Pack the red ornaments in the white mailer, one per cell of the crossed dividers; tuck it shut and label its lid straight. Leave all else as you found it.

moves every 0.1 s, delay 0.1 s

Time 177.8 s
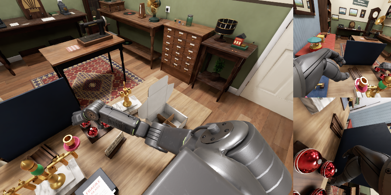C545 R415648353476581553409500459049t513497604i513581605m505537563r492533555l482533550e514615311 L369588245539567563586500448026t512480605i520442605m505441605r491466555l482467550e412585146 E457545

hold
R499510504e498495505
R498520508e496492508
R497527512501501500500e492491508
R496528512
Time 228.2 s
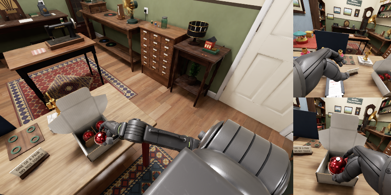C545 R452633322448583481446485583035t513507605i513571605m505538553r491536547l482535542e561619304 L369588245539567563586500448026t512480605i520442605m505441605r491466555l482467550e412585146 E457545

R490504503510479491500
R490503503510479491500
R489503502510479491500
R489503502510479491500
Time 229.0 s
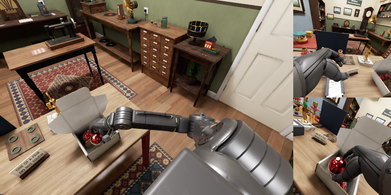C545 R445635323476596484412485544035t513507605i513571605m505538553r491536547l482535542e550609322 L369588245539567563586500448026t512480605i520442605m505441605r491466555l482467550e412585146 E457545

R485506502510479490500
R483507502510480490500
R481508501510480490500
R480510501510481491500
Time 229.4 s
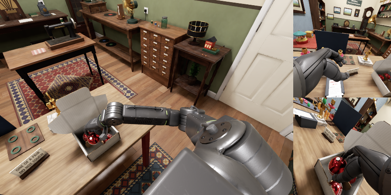C545 R440638324490599492403492521035t513507605i513571605m505538553r491536547l482535542e541606327 L369588245539567563586500448026t512480605i520442605m505441605r491466555l482467550e412585146 E457545

R481510500508482492500
R487508500506488494500
R494504500
R499501500501498499500t499512499
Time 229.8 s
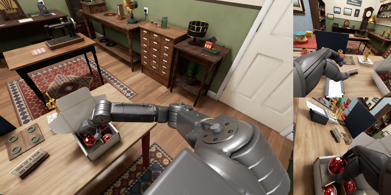C545 R435640325500600500400500503035t513507605i513571605m505538553r491536547l482535542e532604328 L369588245539567563586500448026t512480605i520442605m505441605r491466555l482467550e412585146 E457545

hold
hold
hold
R501514499
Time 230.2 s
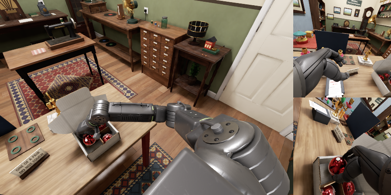C545 R434640325500600500400500502035t512507605i513571605m505538553r491536547l482535542e532604329 L369588245539567563586500448026t512480605i520442605m505441605r491466555l482467550e412585146 E457545

R501528499
R502542498500499500500
R502546499
R502542499
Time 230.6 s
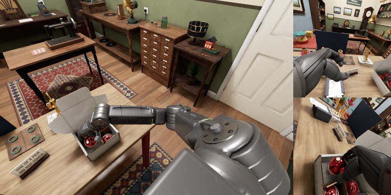C545 R435649325500600500400500501035t512507605i513571605m505538553r491536547l482535542e532607326 L369588245539567563586500448026t512480605i520442605m505441605r491466555l482467550e412585146 E457545

R501535500
R501526500t502512499
R501520500
R501513499
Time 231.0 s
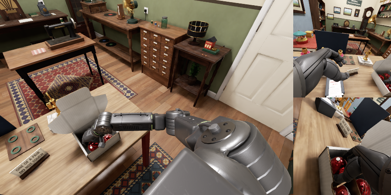C545 R435660325500600500400500501035t512507604i513571605m505538553r491536547l482535542e532610323 L369588245539567563586500448026t512480605i520442605m505441605r491466555l482467550e412585146 E457545

hold
hold
hold
Rt500509500i500491500
R502502501t500503500i500497500
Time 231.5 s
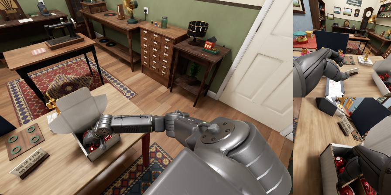C545 R434663324500600500400500501035t513507604i513571605m505538553r491536547l482535542e532610323 L369588245539567563586500448026t512480605i520442605m505441605r491466555l482467550e412585146 E457545

Rt500499500i500501500
Rt500499500i500501500
R501502500t500498500i500502500
Rt500498500i500502500
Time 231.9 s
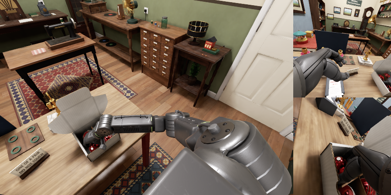C545 R435663325500600500400500501038t513505604i513573605m505538553r491536547l482535542e532610323 L369588245539567563586500448026t512480605i520442605m505441605r491466555l482467550e412585146 E457545

Rt500497500i500502500
Rt500498500m500499502r500500501l500500501
Rm500499505r500498503l500499503
Rr500498506l501498505
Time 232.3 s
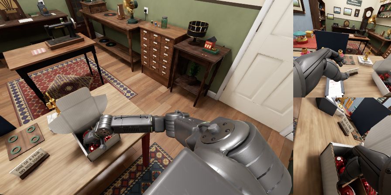C545 R435663325500600500400500501041t513502604i512575605m505538553r491536547l481535543e532610322 L369588245539567563586500448026t512480605i520442605m505441605r491466555l482467550e412585146 E457545

Rm500500505r500499503l500499503
Rm500500505r500500502l501498503
Rr500500502l501499502
Rl501499502
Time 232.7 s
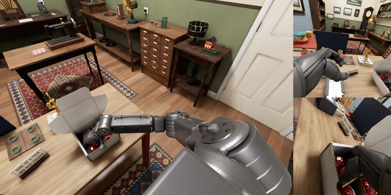C545 R435663325500600500400500501041t513502604i512575605m505537560r491535552l482533547e532610323 L369588245539567563586500448026t512480605i520442605m505441605r491466555l482467550e412585146 E457545

Rm500500502 Lt500503500i499495501m500503498
Rr500500502l500500501 Lt500512501i498485502m499514489
Lt500523500i496477501m499520475
Lt501525499i495478499m500517467
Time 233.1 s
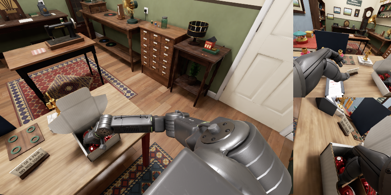C545 R435663325500600500400500501041t513502604i512575605m505536562r491534554l482532549e532610323 L369588245539567564586500448030t512484605i519436606m505446602r491466555l482467550e412585146 E457545

Lt501520497i495484496m501509472
hold
Rm499500502 Lm501502493
Lm500500496
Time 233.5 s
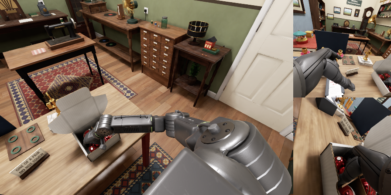C545 R435663325500600500400500501041t513502604i512575605m505536562r491534555l482532549e532610323 L369588245539567564586500448058t513510603i513415605m505464566r491466555l482467550e412585146 E457545

Lm500499497
hold
hold
hold
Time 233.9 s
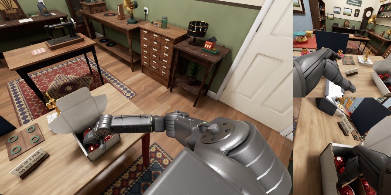C545 R434663325500600500400500501041t513502604i512575605m504536562r491534555l482532549e531610323 L369588245539567564586500448059t513511603i513415605m505463563r491466555l482467550e412585146 E457545

hold
hold
Rm501501502
hold
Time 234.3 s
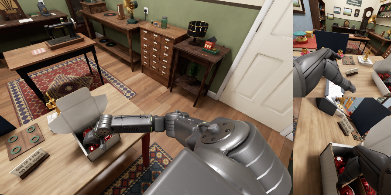C545 R434663325500600500400500501041t513502604i512575605m505536562r491534555l482532549e532610323 L369588245539567563586500448059t513511603i513415605m505463563r491466555l482467550e412585146 E457545

hold
hold
Rm500500501
hold
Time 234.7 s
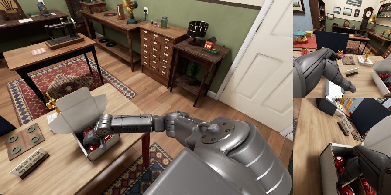C545 R434663325500600500400500501041t513502604i512575605m506537562r491534555l482532549e531610323 L369588245539567563586500448059t513511603i513414605m505463563r491466555l482467550e412585146 E457545

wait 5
R501490500t500503500i500498500r500499501l500500501 L509509510t500492502i500503501
R501477500t500505500i500495500m499500500 L517517521500501500500t500486502i500509501
R501463501500501501500e504487513 L527527533499501501500t500484501i500512500
R502455502499502502500t500504500i500495500m500500499 L533533539499502501500t500488500
